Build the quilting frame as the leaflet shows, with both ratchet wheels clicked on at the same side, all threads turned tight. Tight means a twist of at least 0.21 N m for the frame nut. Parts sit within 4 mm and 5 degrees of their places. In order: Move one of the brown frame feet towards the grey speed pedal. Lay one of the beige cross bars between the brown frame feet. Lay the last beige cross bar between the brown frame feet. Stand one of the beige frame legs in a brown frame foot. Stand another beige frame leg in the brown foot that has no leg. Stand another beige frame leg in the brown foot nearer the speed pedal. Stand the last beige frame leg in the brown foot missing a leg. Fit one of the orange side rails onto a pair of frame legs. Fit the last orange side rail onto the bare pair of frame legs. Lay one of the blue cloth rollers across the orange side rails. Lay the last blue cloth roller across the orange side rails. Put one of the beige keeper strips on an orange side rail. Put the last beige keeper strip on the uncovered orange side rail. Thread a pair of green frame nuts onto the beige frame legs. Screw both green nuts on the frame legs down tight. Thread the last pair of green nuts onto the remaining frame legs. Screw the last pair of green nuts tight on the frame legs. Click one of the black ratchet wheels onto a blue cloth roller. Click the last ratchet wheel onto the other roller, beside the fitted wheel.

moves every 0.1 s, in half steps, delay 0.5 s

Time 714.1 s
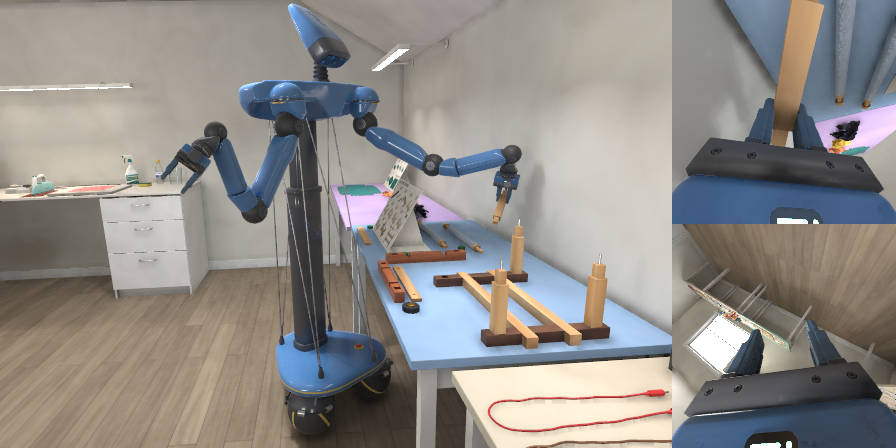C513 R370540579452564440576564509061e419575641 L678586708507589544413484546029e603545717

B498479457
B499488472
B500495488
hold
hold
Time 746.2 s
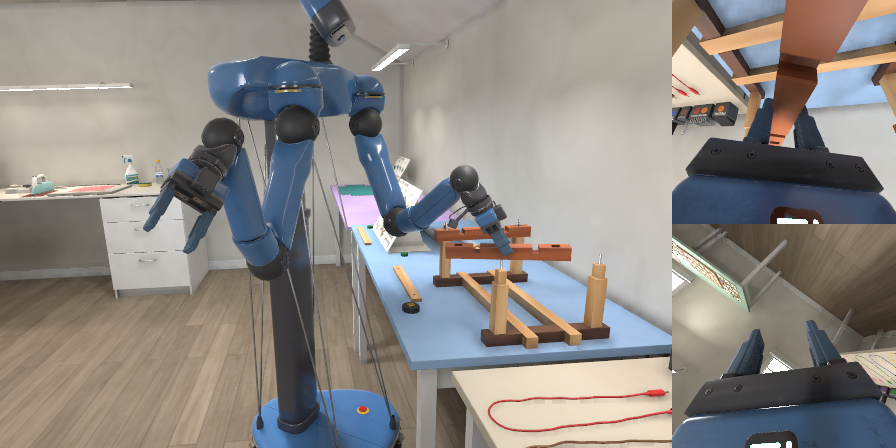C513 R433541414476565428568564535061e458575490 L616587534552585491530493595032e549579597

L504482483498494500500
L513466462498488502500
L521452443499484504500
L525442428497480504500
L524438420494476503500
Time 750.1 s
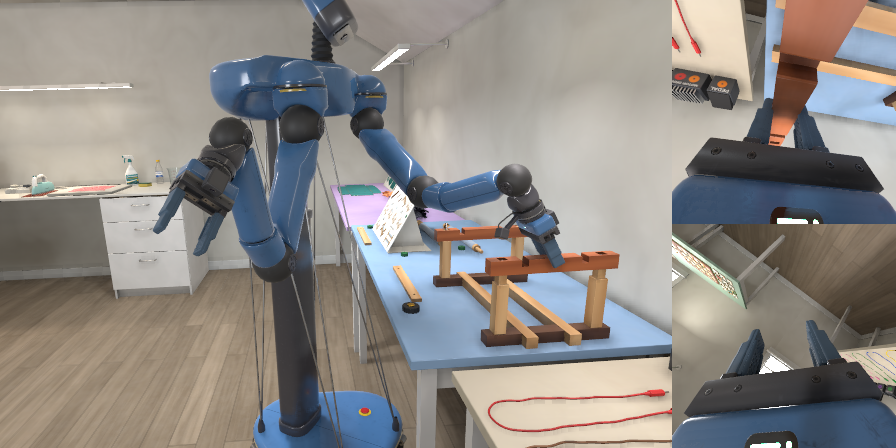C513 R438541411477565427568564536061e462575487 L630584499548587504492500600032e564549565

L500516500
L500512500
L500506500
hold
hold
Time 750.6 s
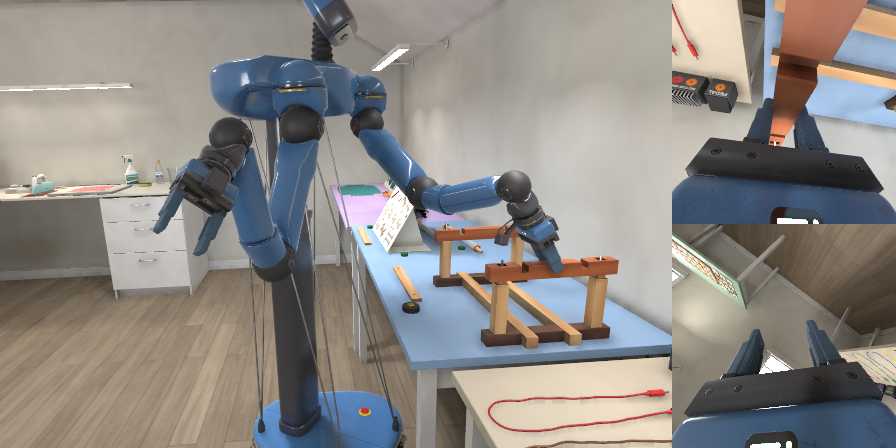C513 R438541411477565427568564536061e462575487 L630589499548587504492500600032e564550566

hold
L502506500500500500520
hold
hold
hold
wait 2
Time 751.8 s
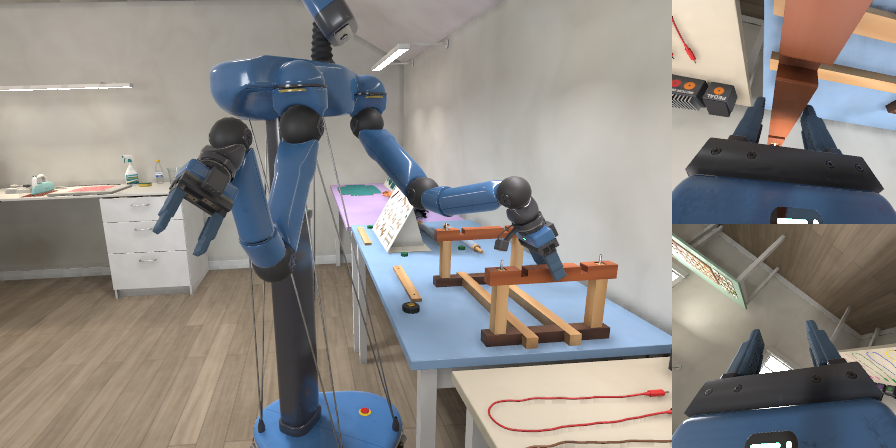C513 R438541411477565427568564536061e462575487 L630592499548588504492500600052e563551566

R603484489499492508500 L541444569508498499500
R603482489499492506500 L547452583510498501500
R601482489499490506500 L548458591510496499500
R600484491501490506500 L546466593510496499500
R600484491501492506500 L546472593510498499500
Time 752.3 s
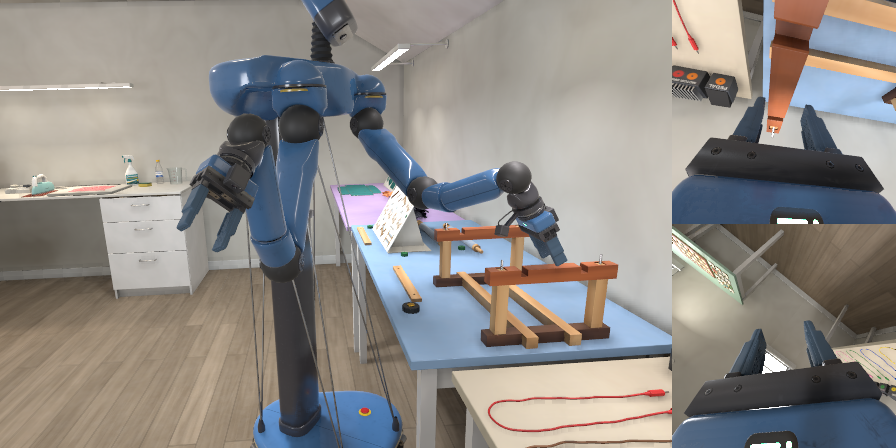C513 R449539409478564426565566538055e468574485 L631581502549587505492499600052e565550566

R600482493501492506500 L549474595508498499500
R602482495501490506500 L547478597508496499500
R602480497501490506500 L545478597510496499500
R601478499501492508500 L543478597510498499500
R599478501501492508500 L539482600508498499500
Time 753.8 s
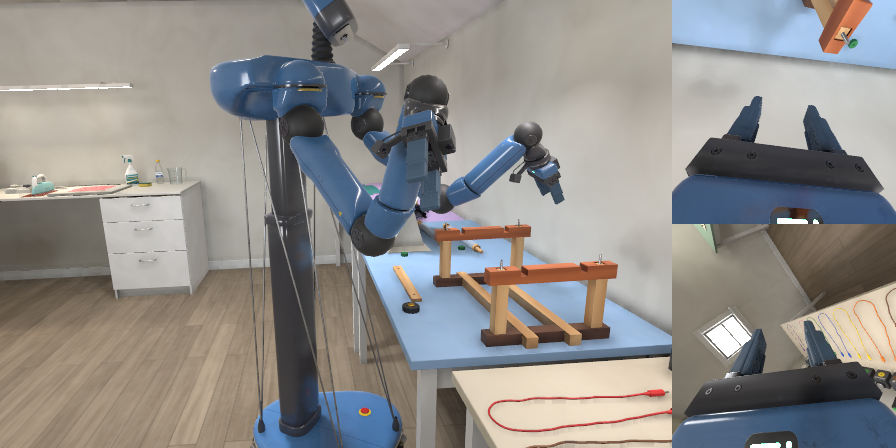C513 R533524405483562424540575553055e520558480 L666558579550582528486476596060e584561596

L473498606510496499500
L469500603510496499500
L465500601508498499500
L458498600508498499500
L454498599510496499500
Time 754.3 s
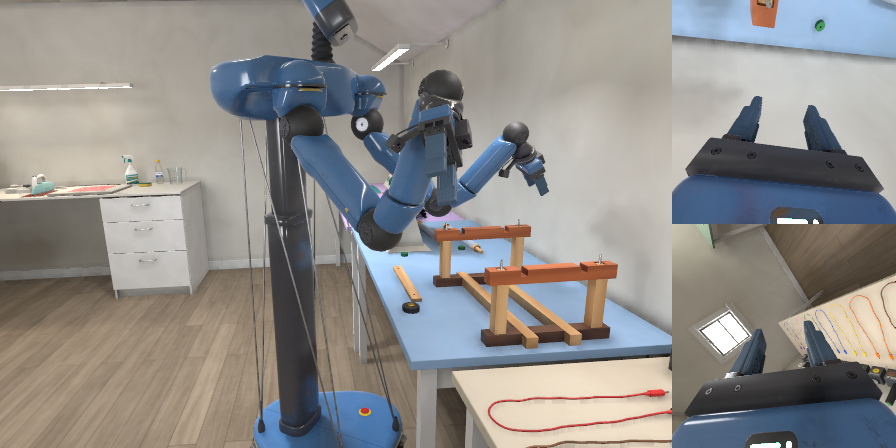C513 R538522406484563424539575554055e523556480 L667556609552578535484469594060e584567609

L452496599510496501500
L450496597508496501500
L446496594508496501500
L443496592508496501500
L441496590508494501500
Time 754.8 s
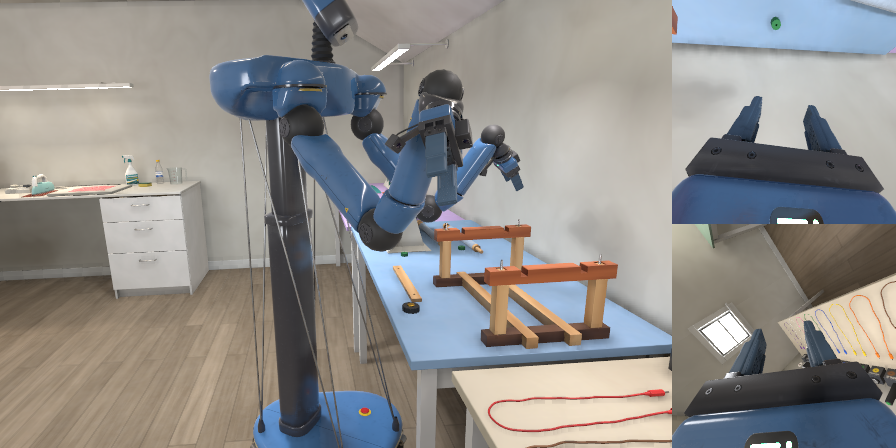C513 R538522406484563424539575554055e523556480 L658556638552574542482462591060e578574623

L439494591508494503500
L437494589508496503500
L435494587506496503500
L432494585506494503500
L432492583507494505500
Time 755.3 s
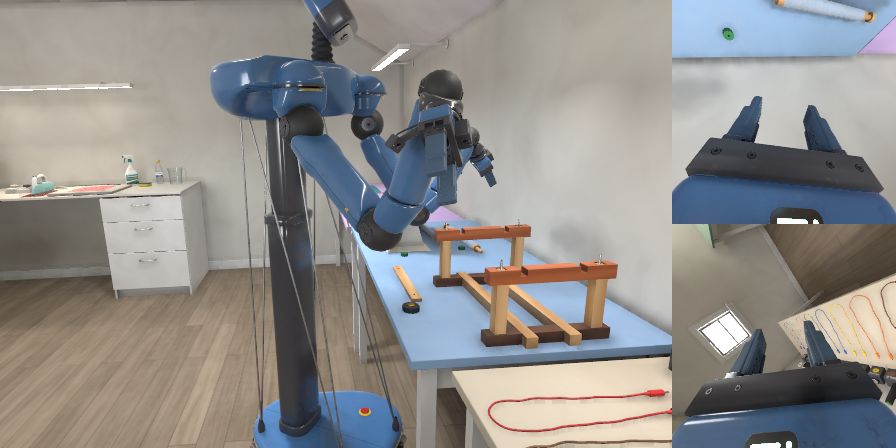C513 R538522406484563424539575554055e523556480 L644555664550571549479455587060e570580634

L430494584507494505500
L428494582507494505500
L423496578507494505500
L421500575505494505500
L418502571503494508500
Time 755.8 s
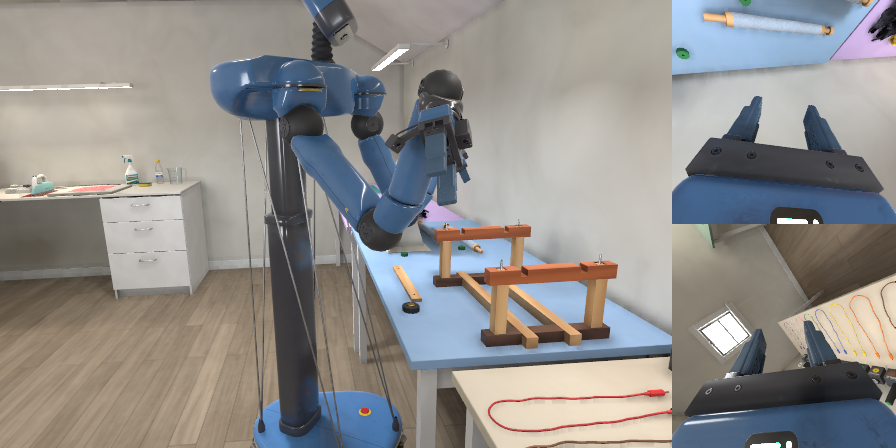C513 R538522406484563424539575554055e523556480 L626554689546569556476449582060e561583644

L416504569503494510500
L413510564503494510500
L410518554499496510500
L406530540496496513500
L407546526494494513500
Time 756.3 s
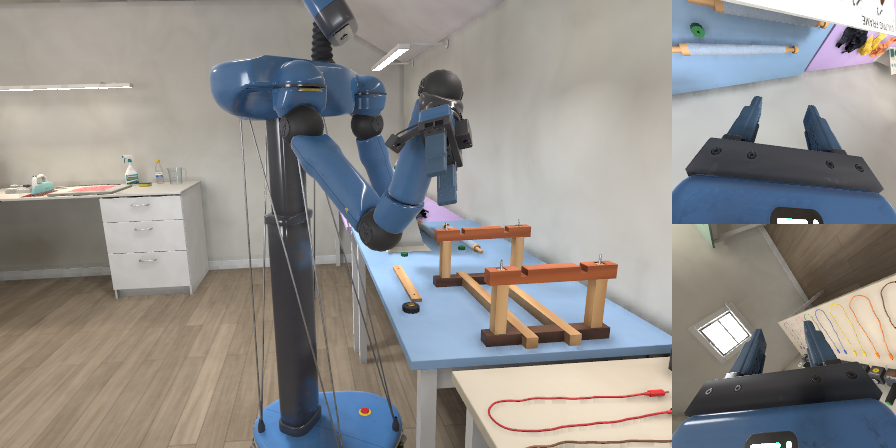C513 R538522406484563424539575554055e523556480 L606553711540568562475443578060e553584653

L409558512490494513500
R500500498 L413566499488496516500
L418570490486496516500
L422572486486496516500
L434564486488496514500
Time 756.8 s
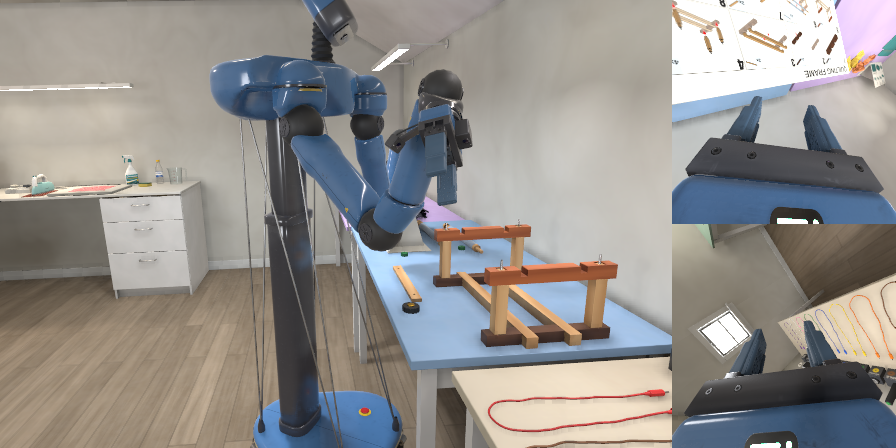C513 R538522406484563424539575554055e523556480 L581557727531571563478441578060e543585657

L450550488489496511500
L471530492493498507500
L487512496
hold
hold
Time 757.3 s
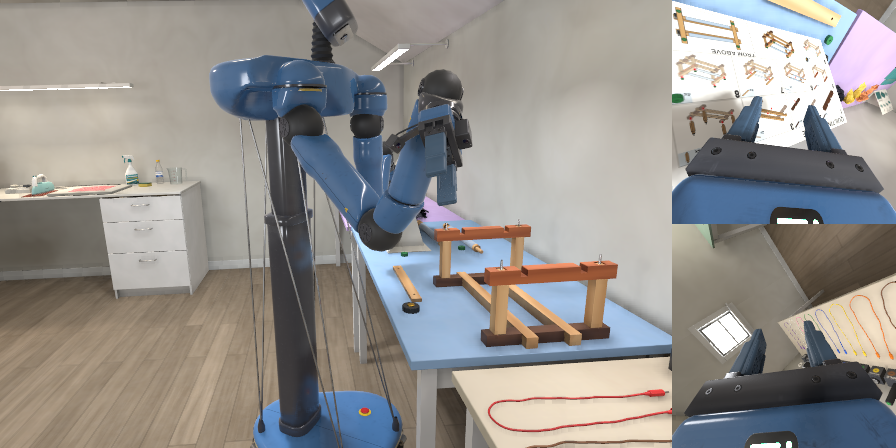C513 R538522406484563424539575554055e523556480 L557576727518581555483448583060e531589646

hold
hold
hold
hold
R502500498
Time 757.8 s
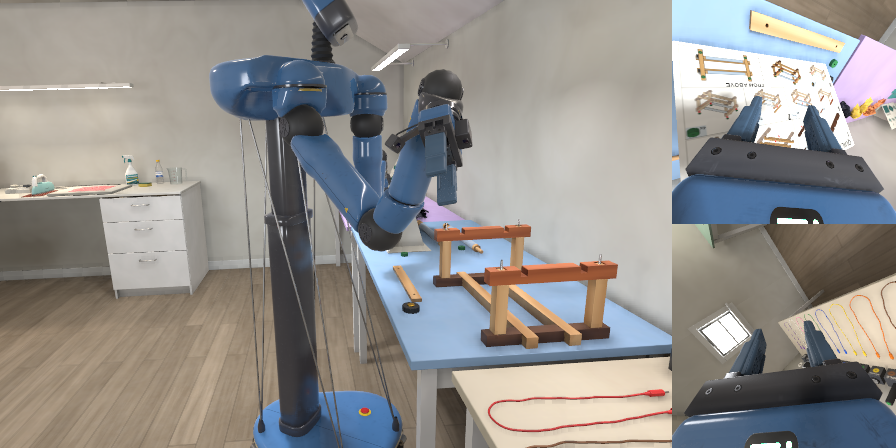C513 R538522406484563424539575554055e523556480 L550583725513585551484451586060e529590641

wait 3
B500500503
B500501511
B500503522
B500505533
L502502504 B499506543
B499507552
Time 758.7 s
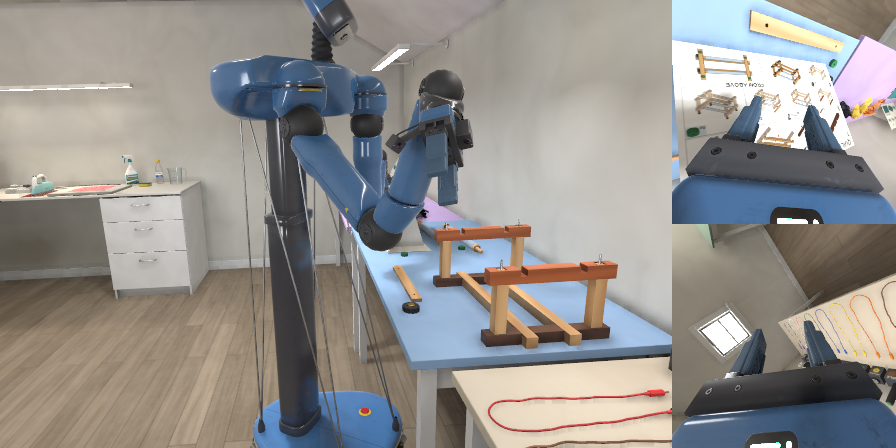C513 R538522405484563424539575554055e523555480 L550583725513585551484451586060e529590641

B499508560
R498498502 B499509567
B498509572
B498509575
B498510576
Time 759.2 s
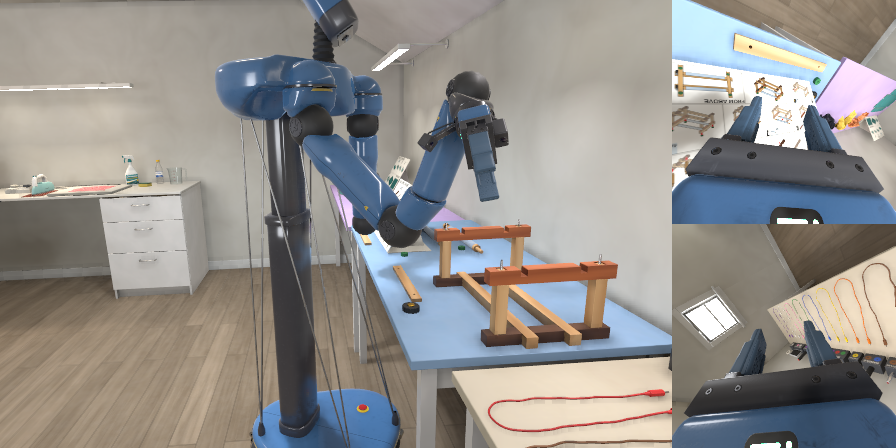C513 R561523415493563423532575558055e534555486 L534583734507585552474451583060e525590647

B498510576
B498510574
B499509570
B499508564
B499507557
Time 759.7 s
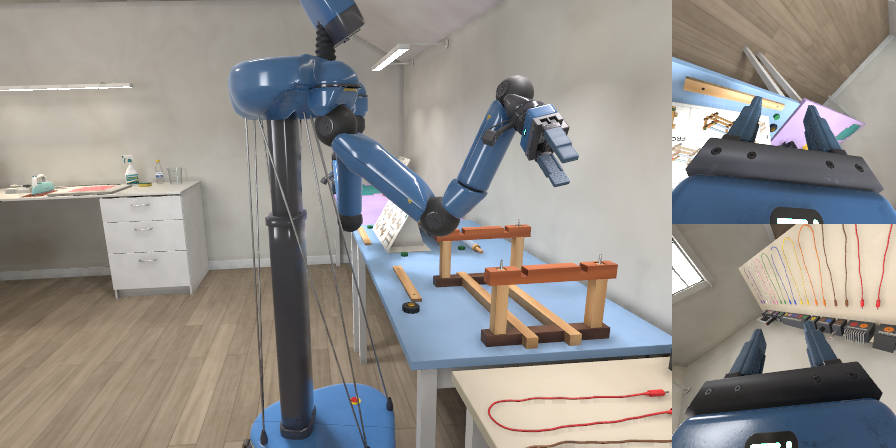C513 R607523447514563424515575564055e562555508 L496583747492585552452451573060e511590660

B499506549
B499505540
B499504530
B500503519
B500501508
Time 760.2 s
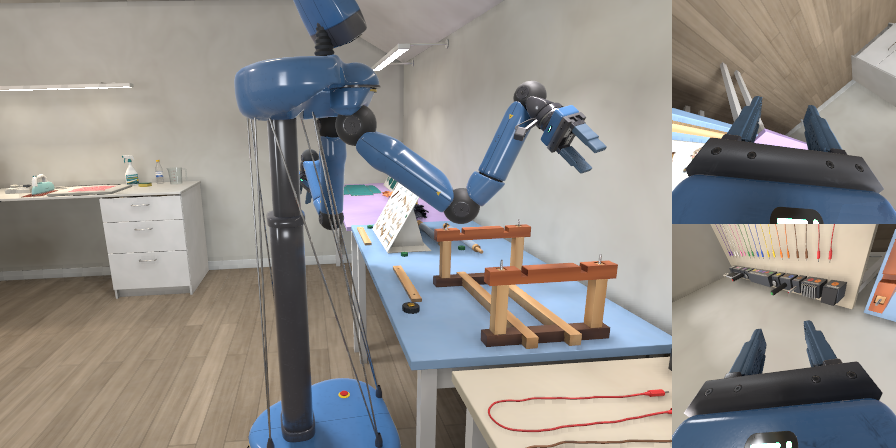C513 R643522490534563430498575566055e584555537 L456583750479585548435451558060e493590670

B501501506
B502501515
B502503527
B503504538
B504506548
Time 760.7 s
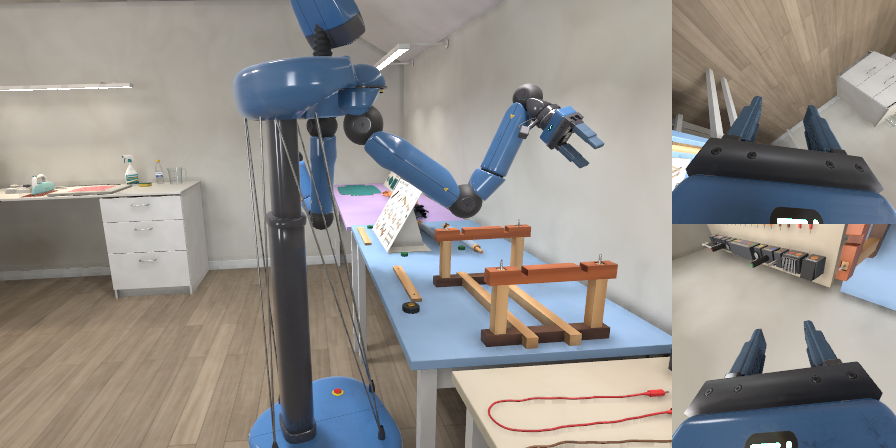C513 R654522512542563435490575565055e591555554 L437583748473585545428451550060e483590673

B505506557
B505507563
B505507569
B506508573
B506508575
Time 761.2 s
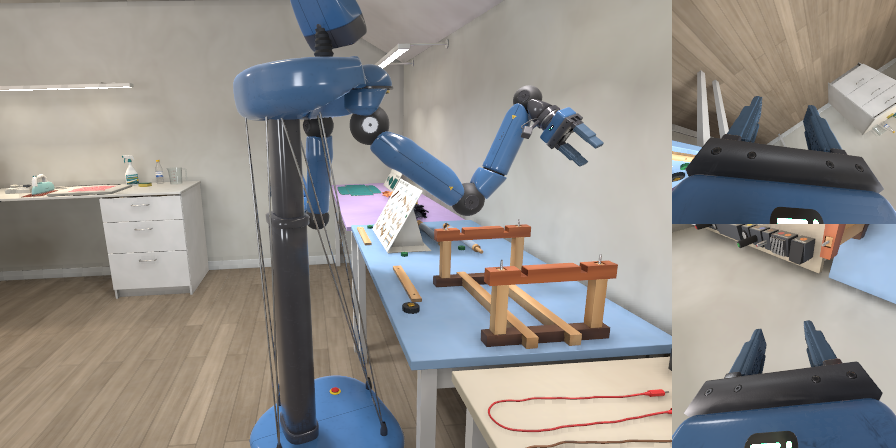C513 R664523530549563439483575564055e595555564 L425583743469585542424451542060e478590674

B506509576
B506508576
B506508573
B505507568
B505507561
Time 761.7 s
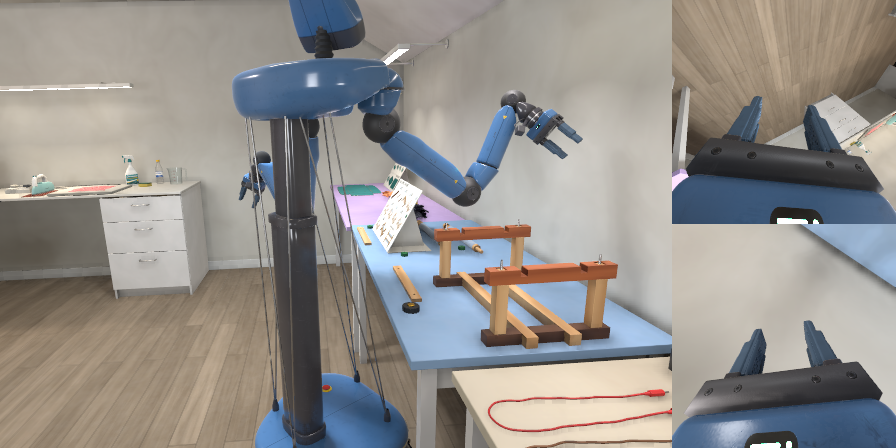C513 R679523584562563454467575558055e604555598 L393583729459585533415451521060e463590675

B504506554
B504505545
B503504536
B502502525
B501501514
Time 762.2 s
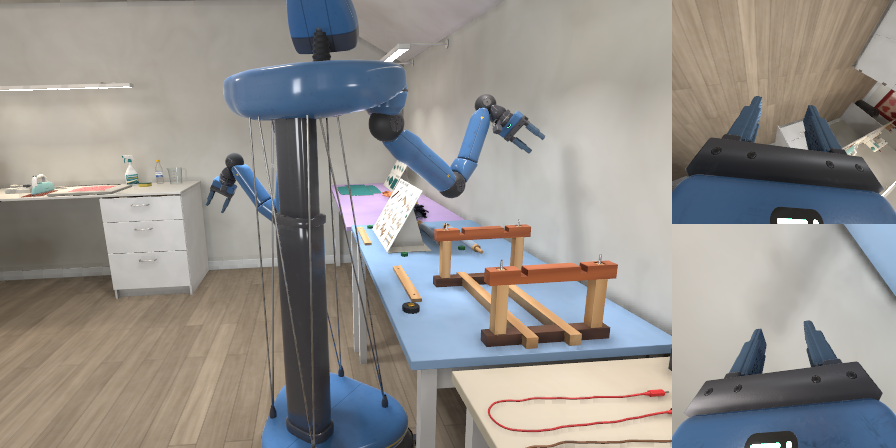C513 R679522645573563473453575546055e603555637 L365583704452585520413451497060e446590671

hold
hold
hold
hold
hold
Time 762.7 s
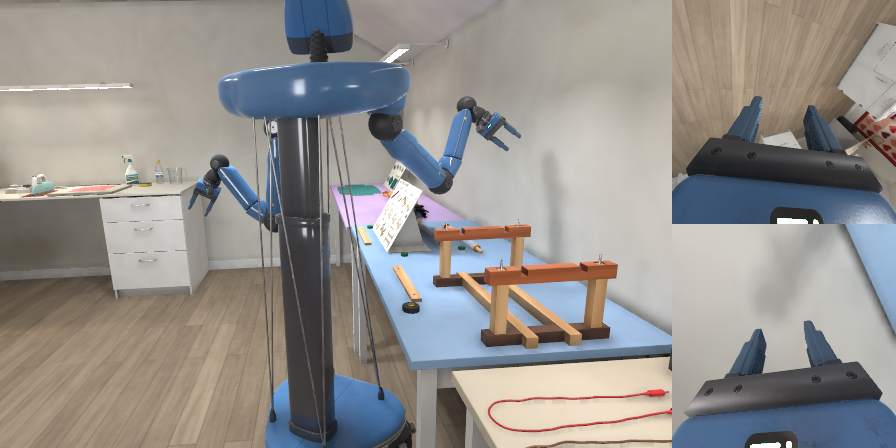C513 R672522675576563483447575539055e598555659 L353583689449585513414451485060e437590667

hold
R500508500e500508500 L500508500e500508500
R500524498e500524500 L500524500e500524500
R500540498e500538500 L500538500e502538500
R500548500e498546498 L500548500e506542499
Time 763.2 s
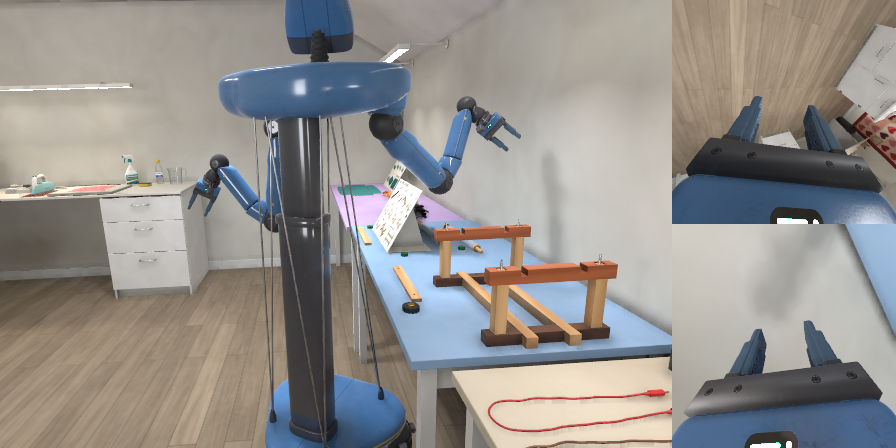C513 R673522674576563484447575539055e598555660 L353583688449585513414451484060e437590667

R500548502e496546497 L500550500e508542497
R500542500e500542500 L500542500e502540500
R500538500e500540500 L500538498e498540500
R500532498e502536502 L500532498e494540501
R500518500e505524505 L500518500e488530504
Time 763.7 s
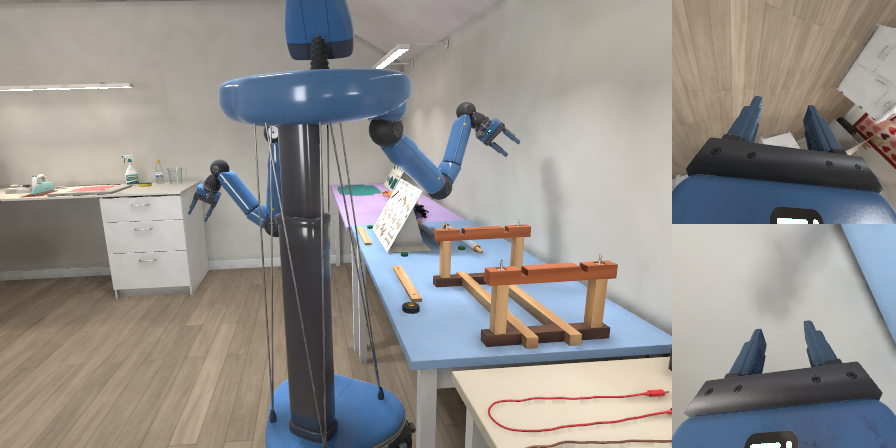C513 R673529674576563484446575539055e597561660 L353590688449585513414451484060e438595667

R500504500
hold
hold
hold
R500504502
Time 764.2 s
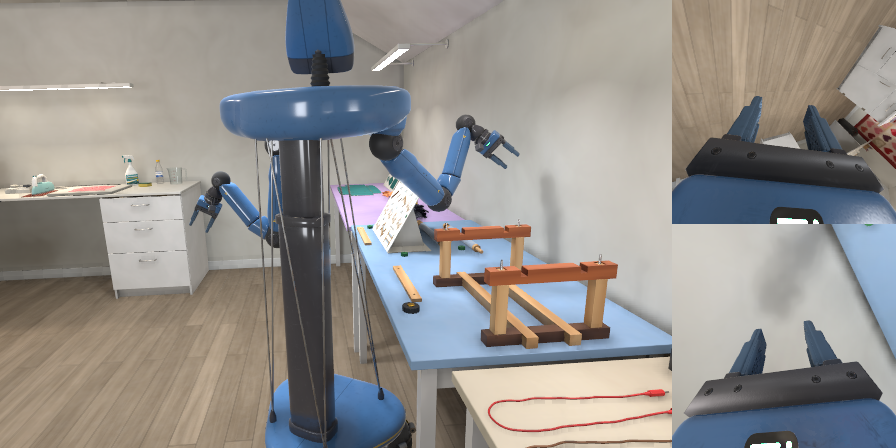C513 R673540674576563484447575539055e597572660 L353601688449585513414451484060e438606667

R502518518499496506500
R503538536498492512500
R501558554496488519500
R497574567497484523500
R494580572497482525500
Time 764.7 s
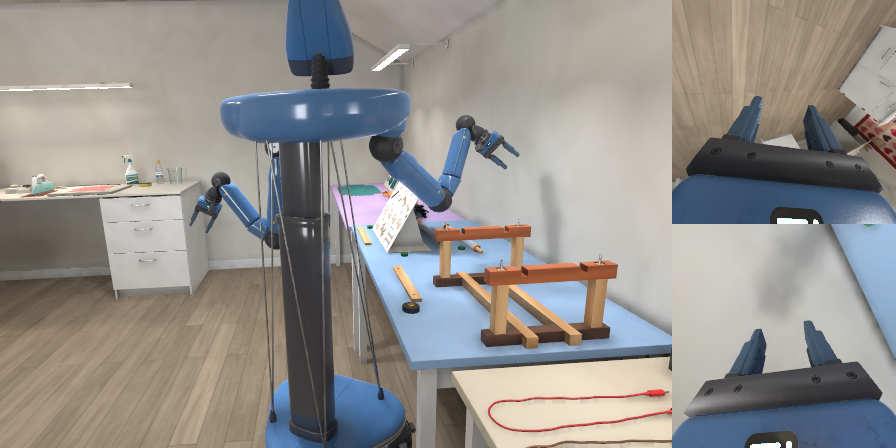C513 R673540675576563484447575539055e598573660 L353601688449585513414451484060e437608667

R490582574496482529500
R484582573496482531500
R479582571498482529500
R473582570498482529500
R467580567498482531500
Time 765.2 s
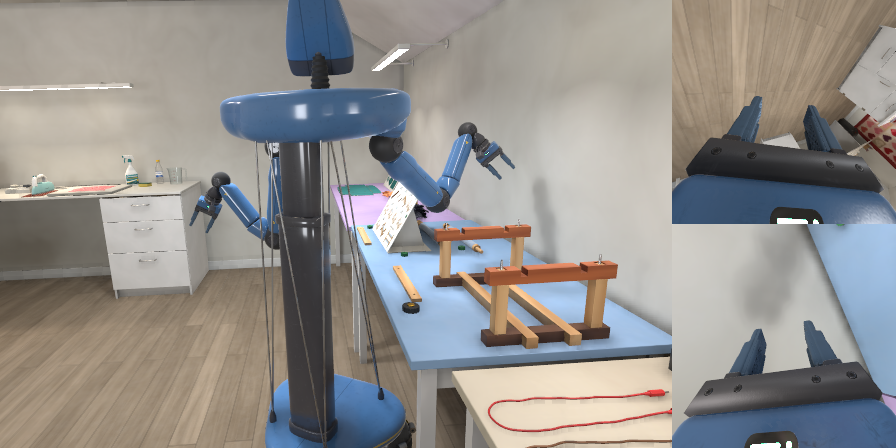C513 R673555688567574489432566531055e596574661 L353601688449585513414451484060e437608667

R460580564498484533500
R454580563500484532500
R448578560500484530500
R443576554500484530500
R440574550500486530500
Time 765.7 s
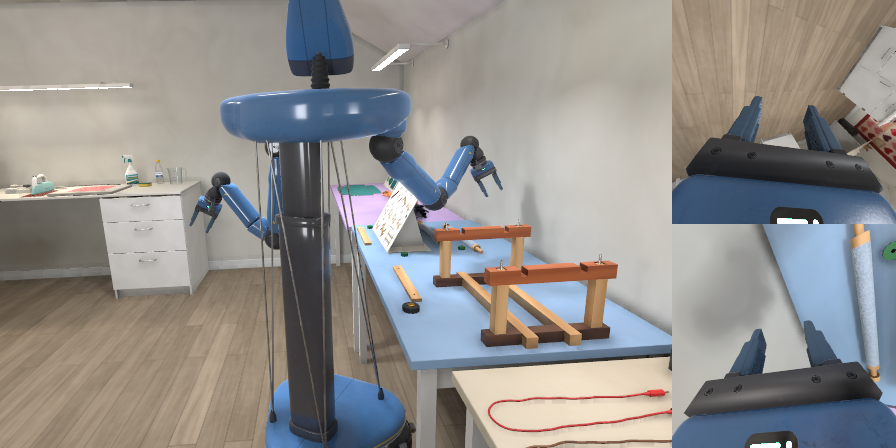C513 R667578708545589496412545515055e594572665 L353601688449585513414451484060e437608667

R442568546500486528500
R451552537501488524500
R463534523502494516500
R481518511501498508500
R492506503501498504500
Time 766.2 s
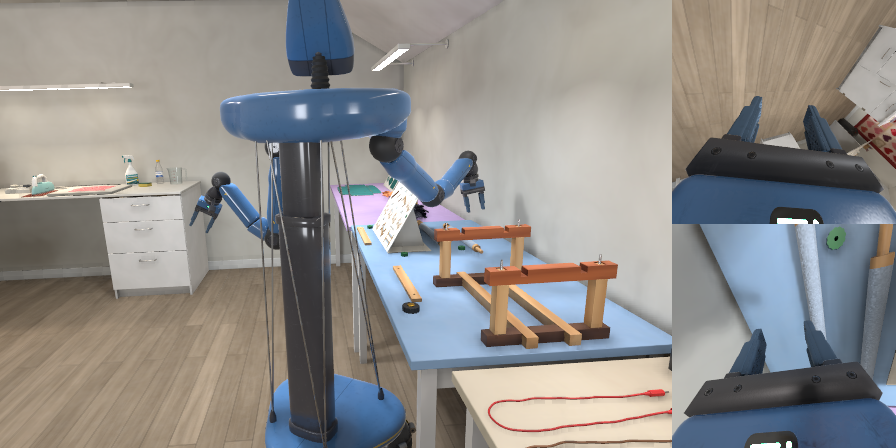C513 R653600725516599499401516501055e592570670 L353601688449585513414451484060e437608667

R498500500
hold
hold
hold
hold
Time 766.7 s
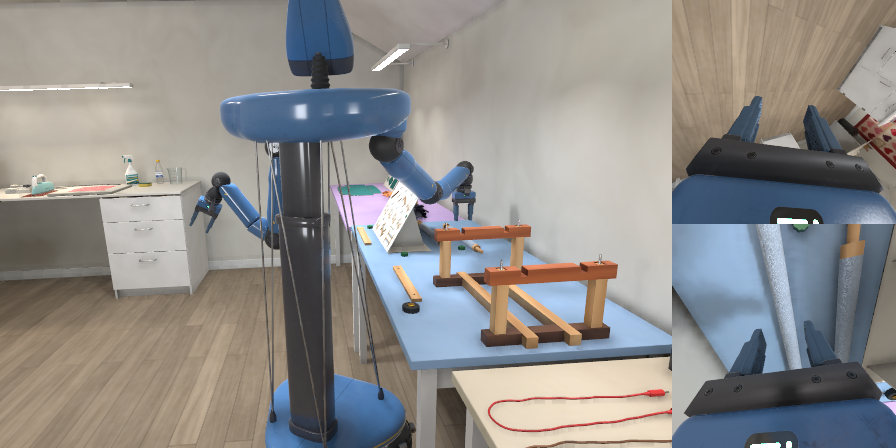C513 R643611732500600500400500494055e591567673 L353601688449585513414451484060e437608667

R500500498
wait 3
R500522498
R500546498
R500562500
R500568500 L500500500
R500562500
R500552500
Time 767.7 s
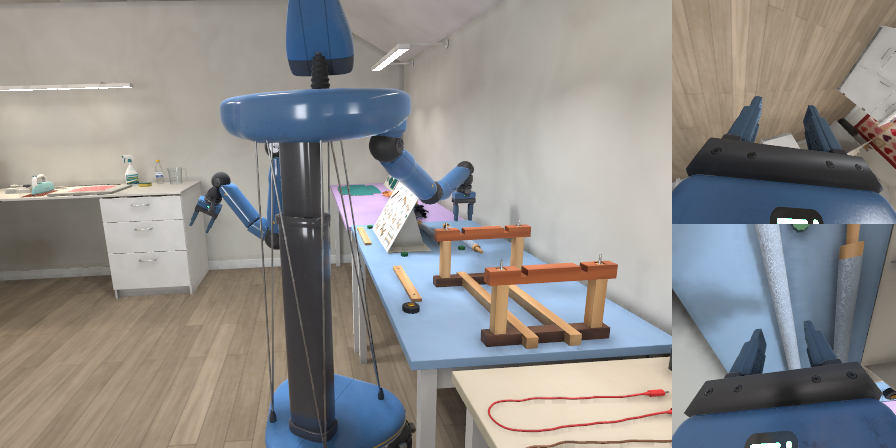C513 R643611732500600500400500493055e591567672 L353601688449585513414451484060e437608667

R500540500
R500530500
R500516500
R500504500
hold
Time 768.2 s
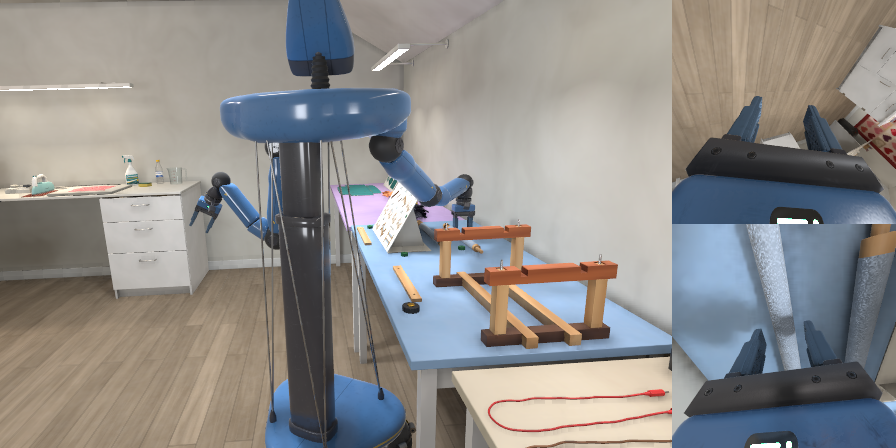C513 R643627731500600500400500493055e590570671 L353601688449585513414451484060e437608667

R500498500500500500460
R500500500500500500460
R500500500500500500460
hold
hold
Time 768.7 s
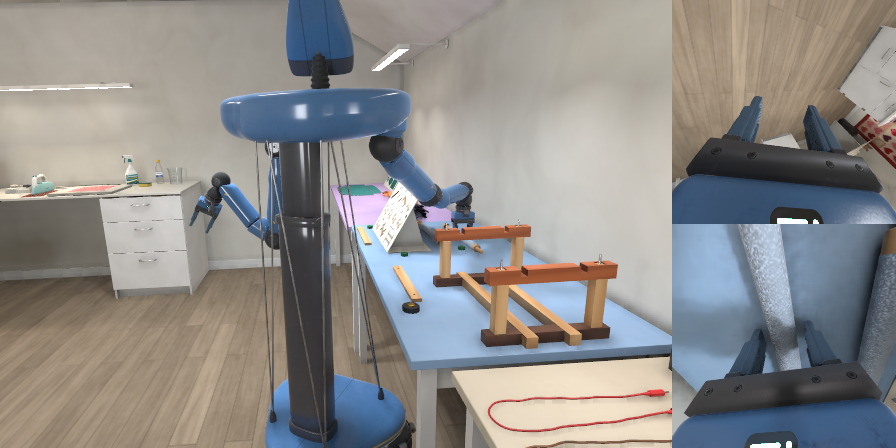C513 R643634731500600500400500493055e590569671 L353601688449585513414451484060e437608667

R500498500500500500460
R500498500500500500469
hold
hold
hold
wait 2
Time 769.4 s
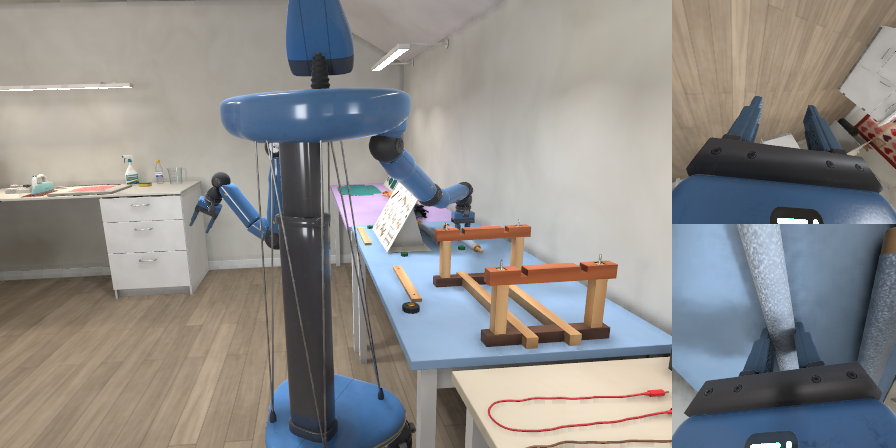C513 R643634731500600500400500493031e591569671 L353601688449585513414451484060e437608667

R500482500
R500464500
R500446500
R500430500
R505416507502492500500
R510410517506484497500
R513406524505482495500
R512404527505480495500
R506402531505480495500
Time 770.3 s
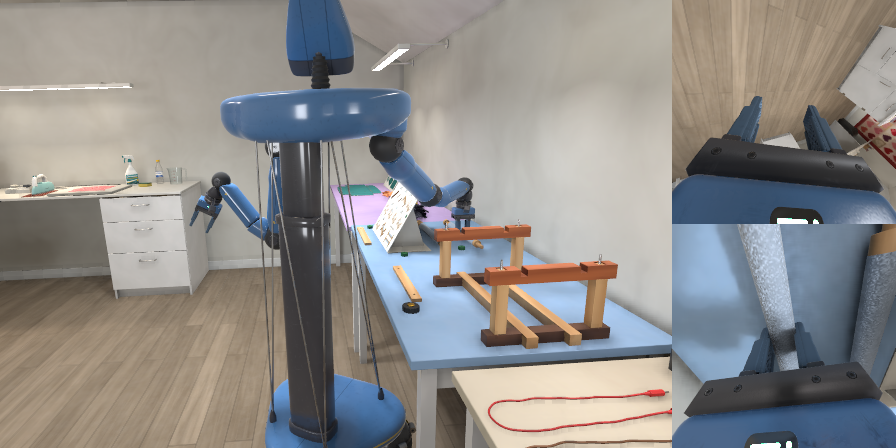C513 R643628732500600500400500493031e590570671 L353601689449585513414451484060e437608667

R501404534505482493500
R495406535505482491500
R491406536505482491500
R491408536505482491500
R488414532505484491500
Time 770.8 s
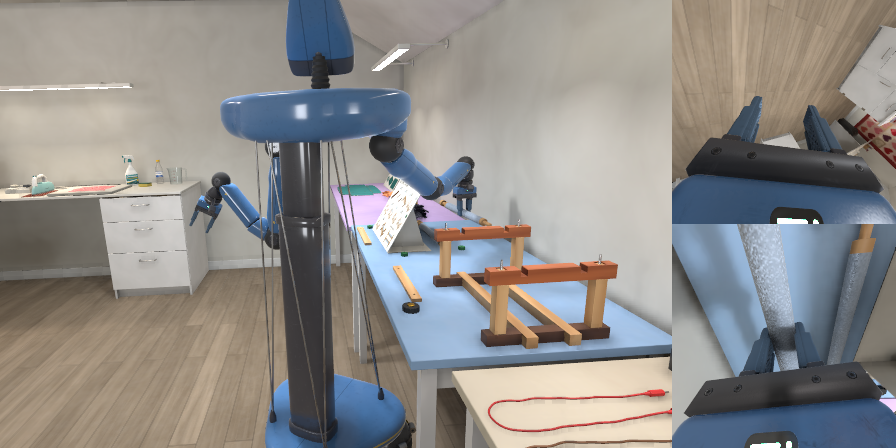C513 R646603736503600504402503480031e593562675 L353601689449585513414451484060e437608667

R489432526503488494500
R492452519503490496500
R497474508
hold
hold
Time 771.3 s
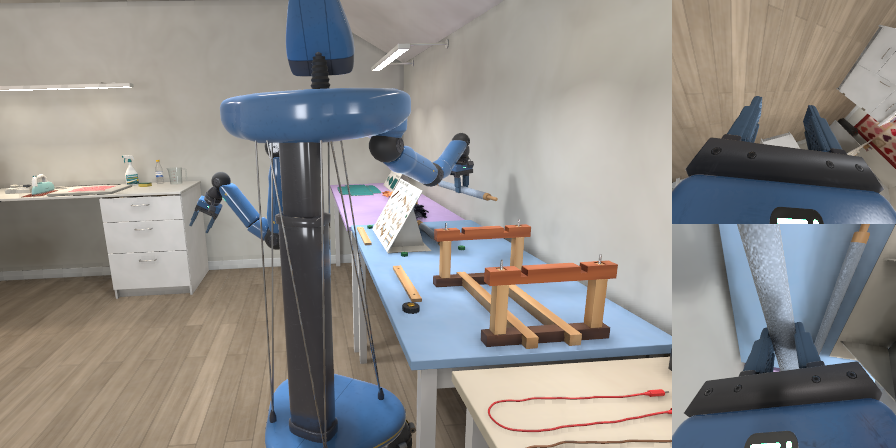C513 R644578746509599509408512463031e594549682 L353601689449585513414451484060e437608667

hold
hold
B495498494
B488496484
B479494472
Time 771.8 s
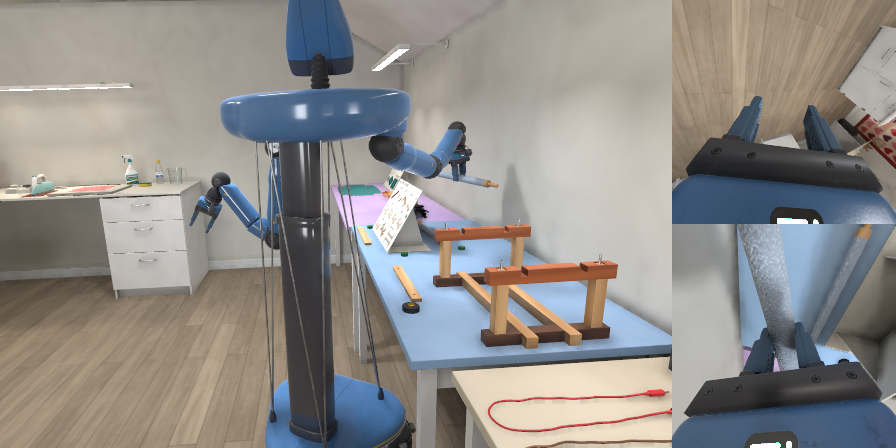C513 R643567751512599512411516456031e593543685 L353601689449585513414451484060e437608667

B470491461
B462489451
B456487443
R497494495 B452487436
B447486430
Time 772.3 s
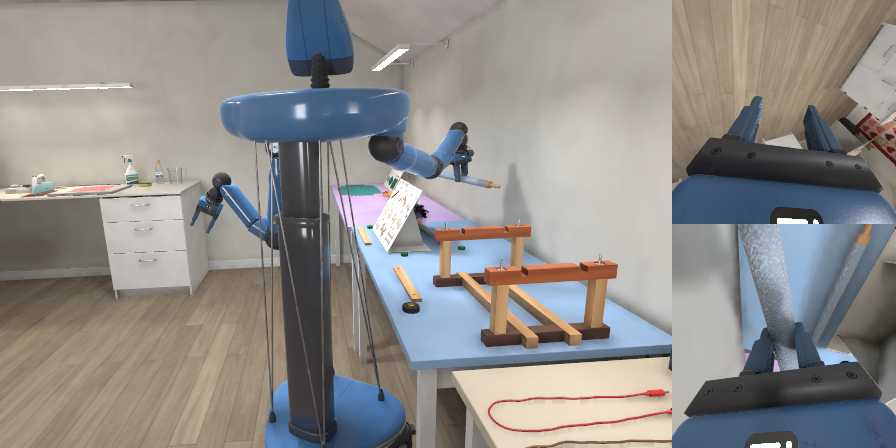C513 R645568746512599511410516458031e594543681 L354601690449585514414451487060e438608666

B444486426
B443485425
B443485424
B443486425
B445486428
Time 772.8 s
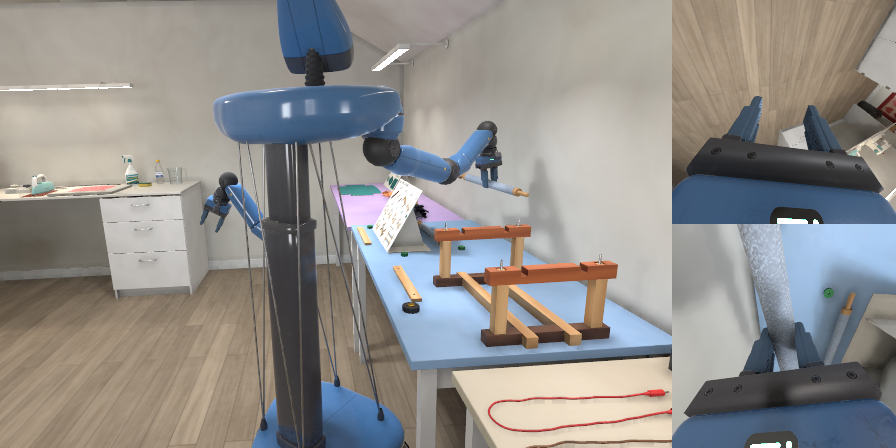C513 R661567689514599509404516477031e598544636 L364601692453585524413451503060e442608653

B450487434
R497494505499500498500 B455488440
B461489448
B468490457
R502500504 B476493467
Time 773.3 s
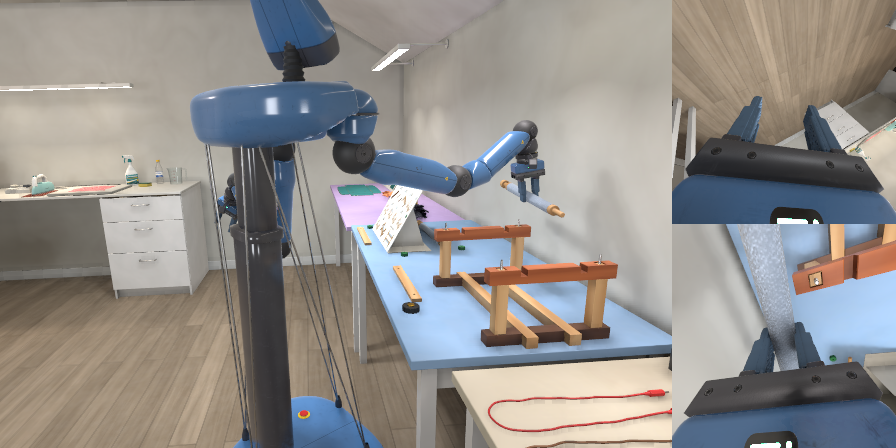C513 R663567604516599505401516506031e587544572 L380601692462585536418451528060e442608632

B484495478
B493497490
hold
hold
hold
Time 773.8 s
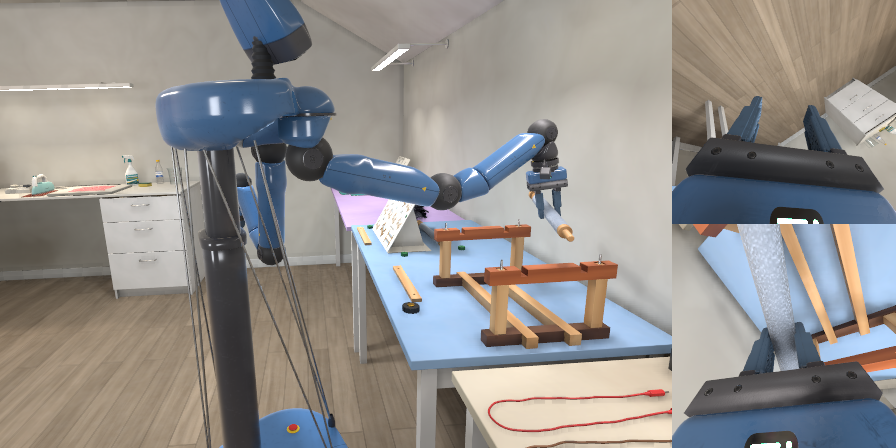C513 R647567542517598501405516527031e567544527 L390601689471585544426451546060e439608617

hold
hold
hold
hold
hold
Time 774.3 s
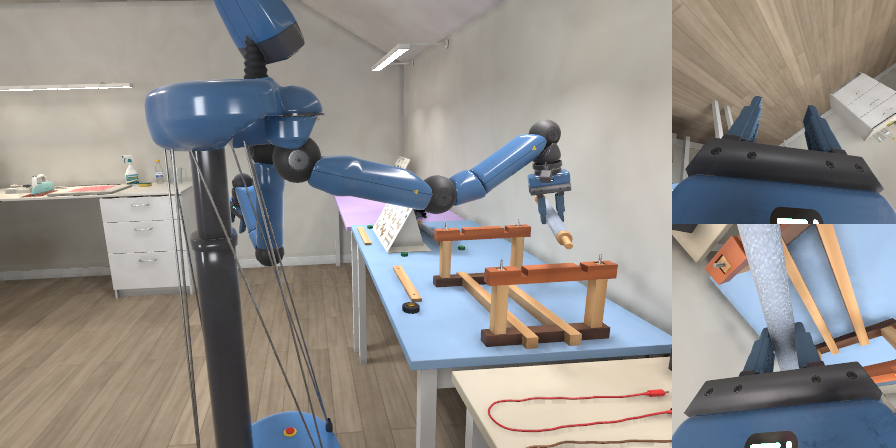C513 R644567531517599500406516531031e562544519 L393601689473585545428451549060e438608615

R500506516498492496500
R499514530498484493500
R500522546496478489500
R500528556494474485500
R500534558494470485500
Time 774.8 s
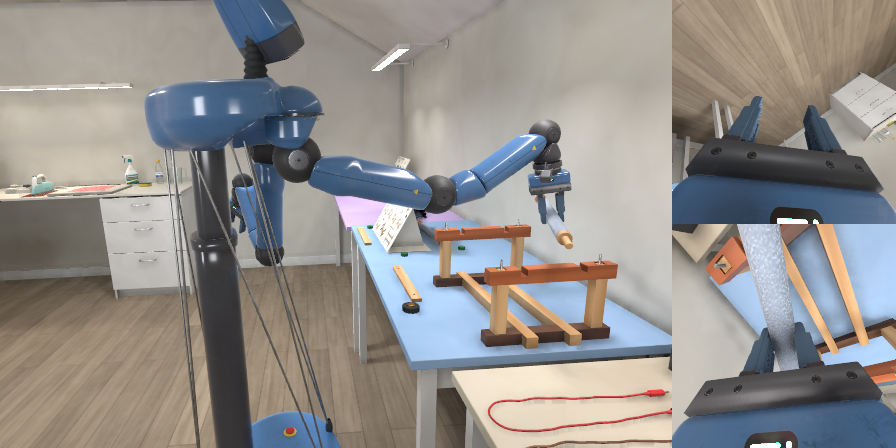C513 R643567531517599500406516531031e562544519 L392601689473585545428451549060e438608615

R501532554494470485500
R501528541494474488500
R499524527497480490500
R497526513499488494500
R499528504
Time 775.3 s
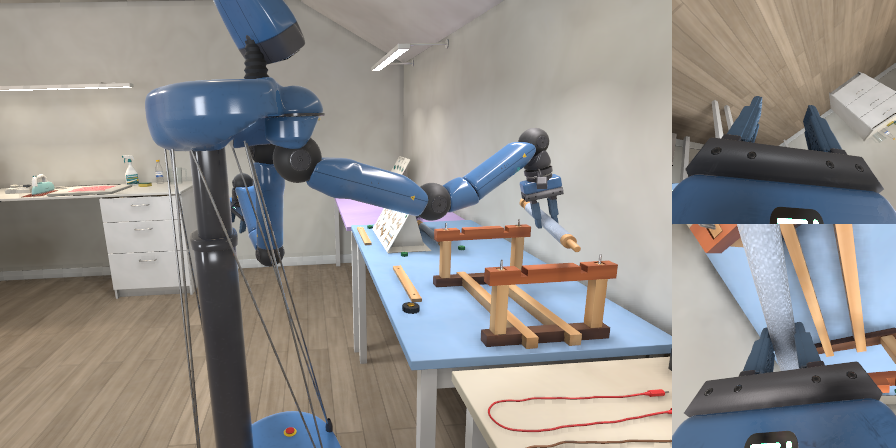C513 R644572540525597500404524515031e559550524 L393601689473585545428451549060e438608615

R500520500
R498506499
R498498499
hold
hold
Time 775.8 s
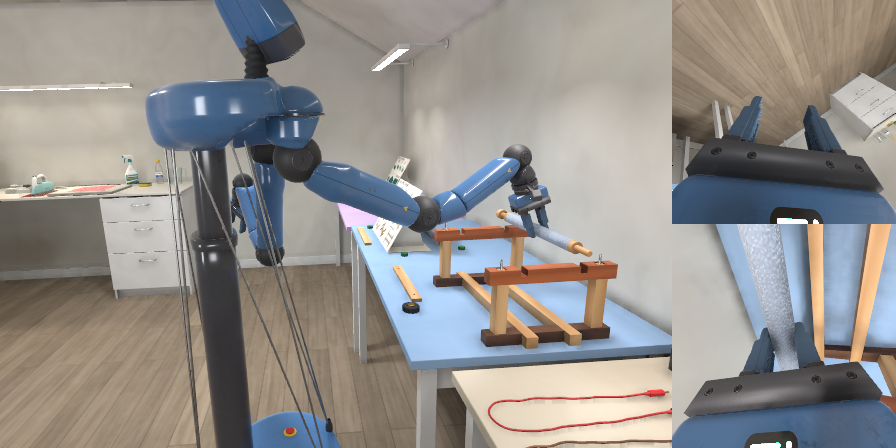C513 R644581550534594503406534492031e554559528 L393601689473585545428451549060e438608615

hold
R498502499
R498506496
R497508498
R498510499
R500512500
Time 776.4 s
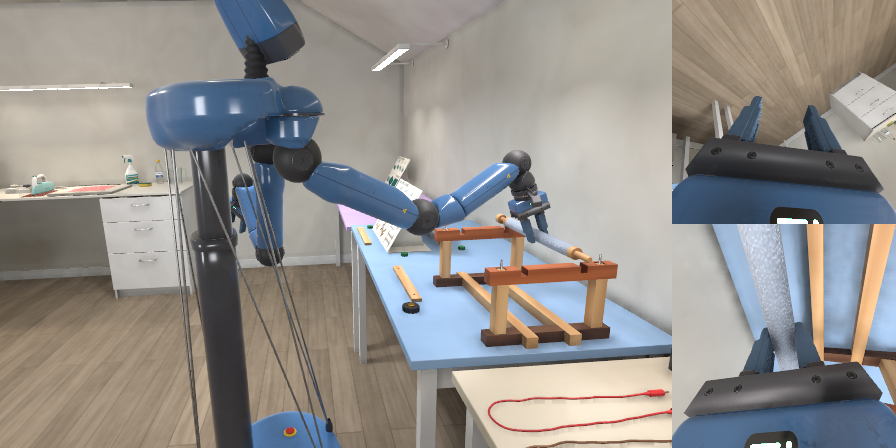C513 R644584550534594503406534492031e554560528 L393601689473585545428451549060e438608615

R500510500
R499510502
R497510500
hold
hold
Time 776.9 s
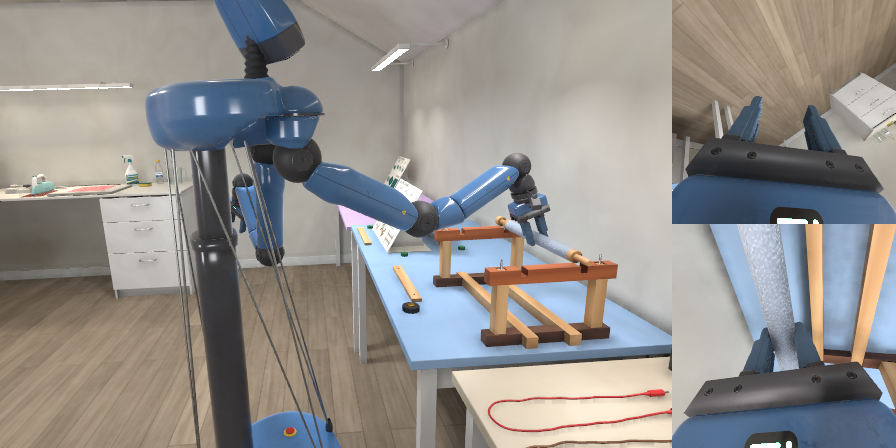C513 R644587550534594503406534492031e553561527 L393601689473585545428451549060e438608615

R500498500
hold
hold
R500502500
R500508500
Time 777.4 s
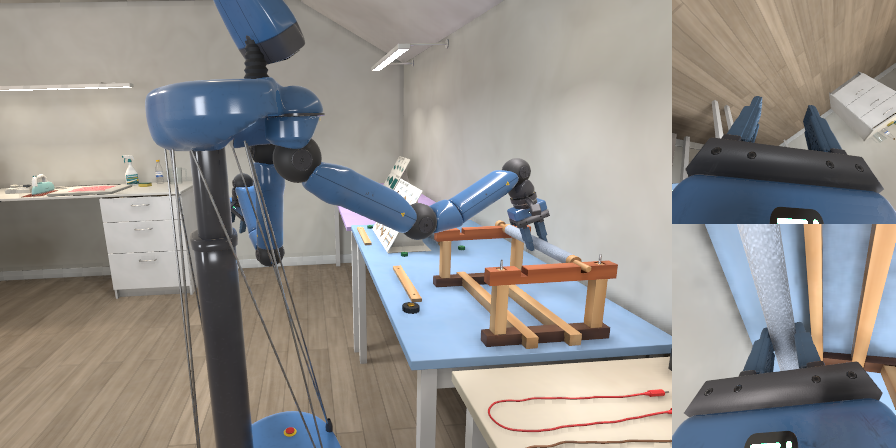C513 R644590550534594503406534492031e552563527 L393601689473585545428451549060e438608615

R498510499
R498506499
R500504500
R500506500
hold
hold
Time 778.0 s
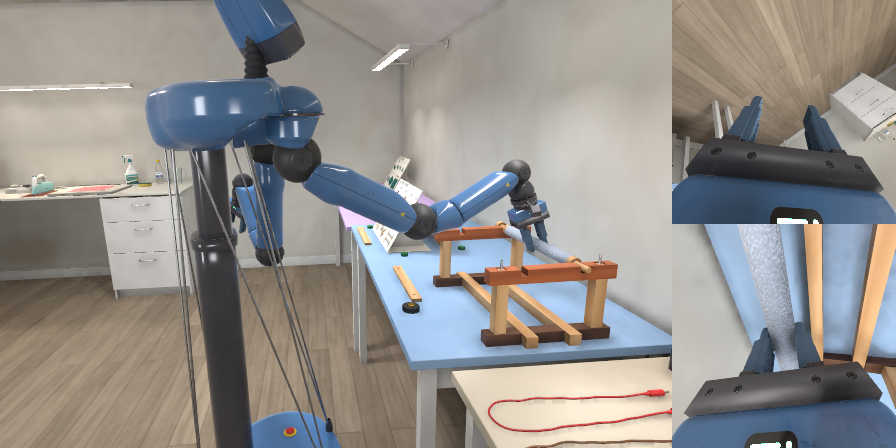C513 R644591550534594503406534492031e552563527 L393601689473585545428451549060e438608615

R500508500499500502521
hold
hold
hold
R500500500500500500500
hold
